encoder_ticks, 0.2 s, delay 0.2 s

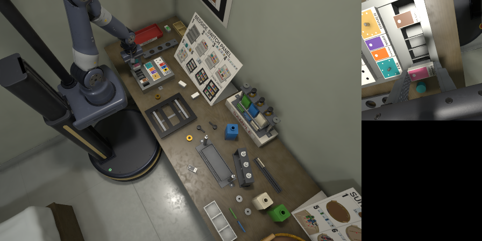R joints -19 25 128 0 27 108, 302 82 102, 0 0 -100, -100 0 0, 44. Torso joints 540. Base. Camera 132 -761 1122, 19 37 -91, 86 -51 -3
1837,2331,3501,2051,2356,3279,44,540,0,0,2048

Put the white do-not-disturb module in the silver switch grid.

1837,2375,3503,2052,2310,3278,34,540,0,0,2048
